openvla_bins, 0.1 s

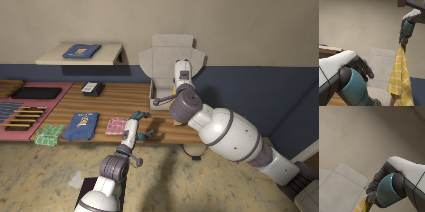R 98 -146 659, 13 -14 98, 9 -98 -15, 0, tips 20 48 154, 30 63 155, 6 60 154. L -49 88 703, 60 -12 79, 29 95 -8, 59, tips 21 -18 154, 30 -98 155, 6 -98 155. Base. Head 0 43. Camera 1504, 0 -73 -68

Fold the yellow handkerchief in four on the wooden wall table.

128 128 128 128 128 128 0 128 128 128 128 128 128 128 128 128 128 128 128 128 128 128 127 128 128 128 128 128 128 128 128 128 128 128 128 128 128
